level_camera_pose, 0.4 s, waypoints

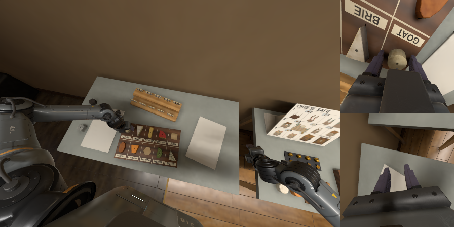R 439 650 37, 34 86 39, 21 34 -92, 36. L -318 830 197, 0 100 0, -99 0 -11, 66. Base. Head 22 69. Camera 865, 0 93 36, 100 0 0
R610663259534586539521534408036 L420707299500600500401500489066 B500500500 E500500

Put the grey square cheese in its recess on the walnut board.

L420701299
